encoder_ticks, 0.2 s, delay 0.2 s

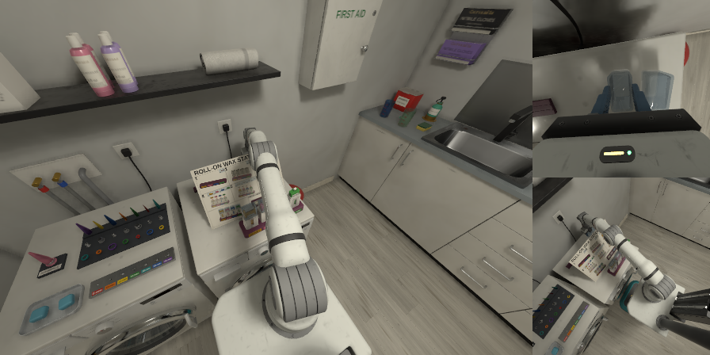R joints 15 75 41 2 56 -13, 813 -203 47, 15 -2 -99, -6 -100 1, 37. Torso joints 604. Base. Camera -4 113 787, 62 -32 -71, -46 -89 0
2224,2896,2514,2067,2684,1904,37,604,0,0,2048

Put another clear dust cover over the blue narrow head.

2224,2785,2614,2061,2691,1967,0,604,0,0,2048
